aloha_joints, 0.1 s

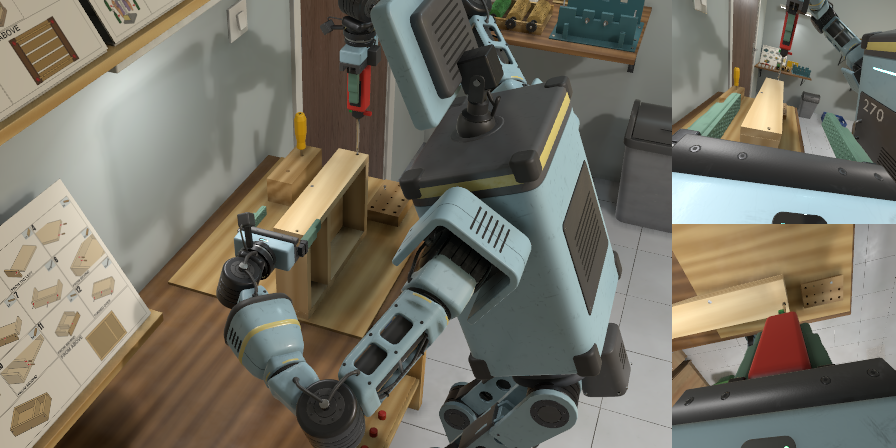R joints 151 48 -96 108 -60 103 -117, 411 -230 394, 1 -1 -100, -1 -100 1, 42. L joints 55 63 -32 119 -29 51 -73, 405 159 307, -1 -100 0, -100 1 0, 105. Torso joints 437. Base. Camera -193 1407 1281, 30 -76 -58, -93 -37 0
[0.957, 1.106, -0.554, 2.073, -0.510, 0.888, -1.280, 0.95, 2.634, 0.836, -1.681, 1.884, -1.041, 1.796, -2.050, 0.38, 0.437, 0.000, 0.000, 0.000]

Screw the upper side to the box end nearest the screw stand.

[0.967, 1.103, -0.557, 2.070, -0.513, 0.888, -1.273, 0.95, 2.613, 0.848, -1.692, 1.905, -1.056, 1.769, -2.046, 0.29, 0.436, 0.000, 0.000, 0.000]
